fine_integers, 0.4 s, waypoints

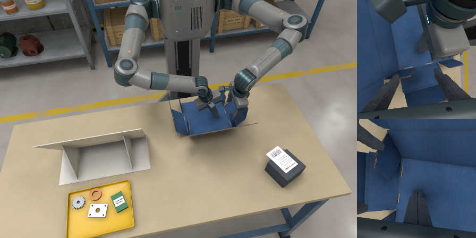R 545 62 17, -1 38 -93, 1 -93 -38, 0. L 593 121 107, -24 0 -97, -97 -2 24, 90. Base. Camera 1367 -257 1068, -62 9 -78, 18 98 -4
54520,6234,1656,-27546,-223,60,0,59312,12100,10673,21062,-20733,-2599,9049,0,0,0

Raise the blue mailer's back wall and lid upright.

54608,6248,997,-27580,-208,40,500,56006,12064,8791,20900,-20591,-2861,9010,-9,-1,0
